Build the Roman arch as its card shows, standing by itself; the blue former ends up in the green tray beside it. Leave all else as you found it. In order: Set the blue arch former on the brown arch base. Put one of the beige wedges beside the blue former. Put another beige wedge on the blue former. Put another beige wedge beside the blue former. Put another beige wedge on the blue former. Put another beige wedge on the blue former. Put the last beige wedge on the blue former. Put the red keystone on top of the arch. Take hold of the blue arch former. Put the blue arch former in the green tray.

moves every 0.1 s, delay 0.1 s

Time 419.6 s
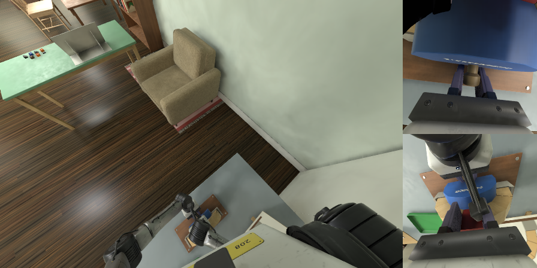C566 R495717211500600500578500562039e568650181 L489746218539579452422500437025e426656198

L491500510
L495500507
L498500503
hold
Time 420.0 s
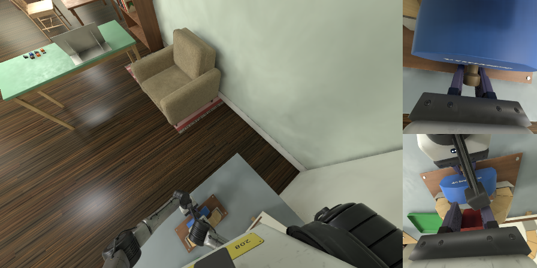C566 R495717211500600500578500562039e568650181 L487746221538579452422500438025e426656199

hold
R499485501 L496498504
R501471504 L493493508
R517467510 L492478510
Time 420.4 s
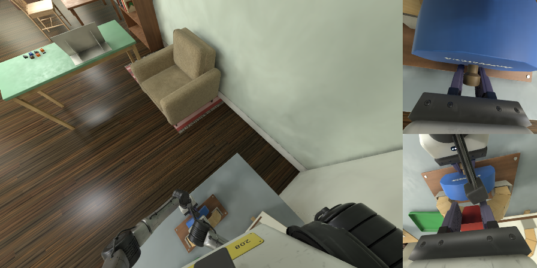C566 R495713211500600500578500562039e568649180 L485745222538579452422500438025e425655199

R538469517 L494462508
R552472521 L496452507
R555476523 L497448504499501499500
R556478524 L498446503499502499500
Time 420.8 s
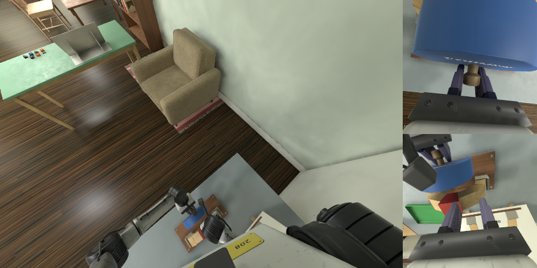C566 R514699219499600500578500562039e585645178 L483726225538579452422500438025e413650198

R555479523 L499446501499502500500
R548482520e542488511 L500448494499502500500
R538486515 L499451485499502499500
R525491510 L498463469499503499500
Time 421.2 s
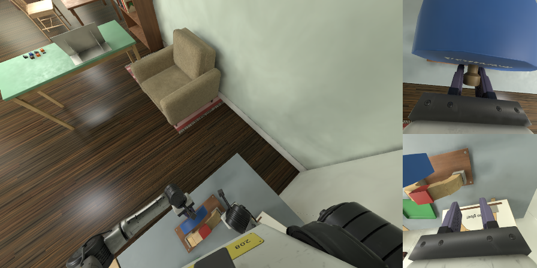C566 R535691228499600500578500562039e603640182 L482703223537579451420500440025e403645197

R515495506 L498476456
R507498502 L498487447499502500500
L498494446499503500500
R500500501 L498498446
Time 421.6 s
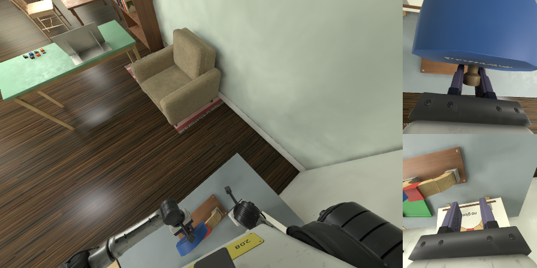C566 R539689229500600500578500562039e606639183 L481697202534579450418500443025e397642185

L498501446499502499500
R500500500 L498503445499502499500
L498504446499503499500
L498506447
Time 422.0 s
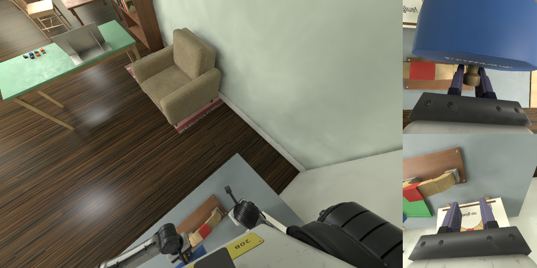C566 R539689229500600500578500562039e606639183 L480698179533579448416500446025e393638171

L497507447499502500500
L497508446499502500500
L498510447499503500500
L498514449
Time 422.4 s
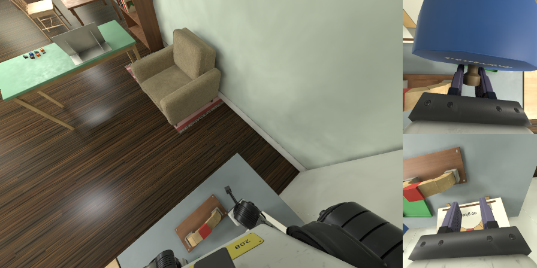C566 R539689229500600500578500562039e606639183 L479702156531579447414499449025e392634159

L498519452500502500500
L498530462500502499500
L498540474499502499500
L499547489499502500500
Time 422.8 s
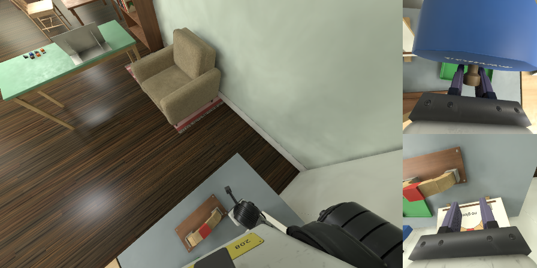C566 R539689229500600500578500562039e606639183 L478712140530578446413500451025e394634153

L499549497
L500546501500501500500
L499539501
L499527501
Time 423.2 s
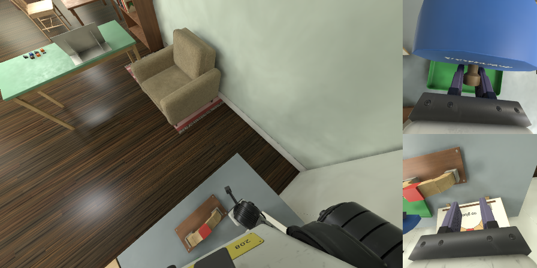C566 R539689229500600500578500562039e606639183 L478735138529578445412500453025e404643157

L500516501
L500507500
hold
hold
